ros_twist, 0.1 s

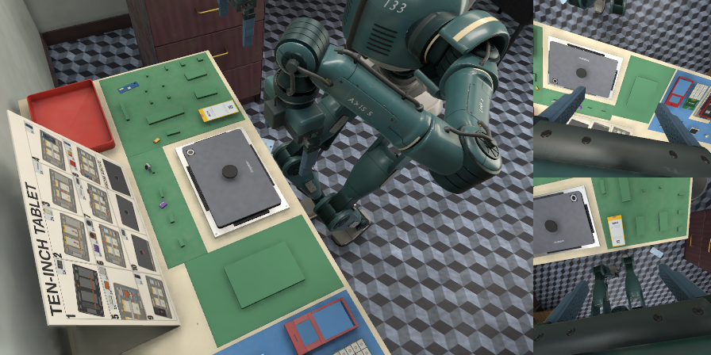R 397 -128 1110, 0 0 -100, 0 -100 0, 110. L 472 229 1125, 0 0 -100, 0 100 0, 110. Base. Camera 749 591 1693, -31 -46 -83, -87 48 5

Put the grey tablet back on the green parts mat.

right_twist: {linear: {x: 0.000, y: 0.000, z: 0.000}, angular: {x: 0.00, y: 0.00, z: 0.00}}
right_gripper: {position: 0.110}
left_twist: {linear: {x: -0.002, y: 0.000, z: 0.004}, angular: {x: 0.00, y: 0.00, z: 0.00}}
left_gripper: {position: 0.110}
cmd_vel: {linear: {x: 0.232, y: 0.141}, angular: {z: -0.10}}
